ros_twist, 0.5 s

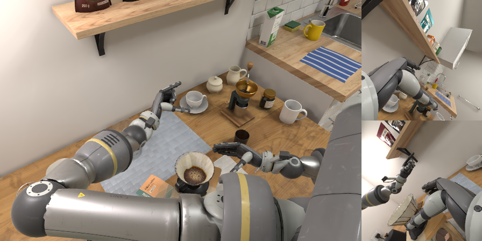R 402 181 272, -52 85 -3, 85 52 0, 81, tips 13 -10 103, 18 89 104, 3 90 105, -11 90 102, -24 88 86. L 539 331 380, 45 -89 -4, -84 -40 -37, 61, tips 13 11 103, 13 -89 104, 5 -37 63, -8 -34 56, -18 -33 50. Camera -49 266 894, 69 8 -72, 14 -99 2

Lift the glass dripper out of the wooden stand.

right_twist: {linear: {x: -0.050, y: 0.099, z: -0.053}, angular: {x: 0.00, y: 0.00, z: 0.00}}
right_gripper: {position: 0.081}
right_thumb: {thumb_x: 0.000, thumb_y: 0.000, thumb_z: 0.000}
right_index: {index_x: 0.000, index_y: 0.000, index_z: 0.000}
right_middle: {middle_x: 0.000, middle_y: 0.000, middle_z: 0.000}
right_ring: {ring_x: 0.000, ring_y: 0.000, ring_z: 0.000}
right_little: {little_x: 0.000, little_y: 0.000, little_z: 0.000}
left_twist: {linear: {x: 0.000, y: 0.000, z: 0.000}, angular: {x: 0.00, y: 0.00, z: 0.00}}
left_gripper: {position: 0.061}
left_thumb: {thumb_x: 0.000, thumb_y: 0.000, thumb_z: 0.000}
left_index: {index_x: 0.000, index_y: 0.000, index_z: 0.000}
left_middle: {middle_x: 0.000, middle_y: 0.000, middle_z: 0.000}
left_ring: {ring_x: 0.000, ring_y: 0.000, ring_z: 0.000}
left_little: {little_x: 0.000, little_y: 0.000, little_z: 0.000}
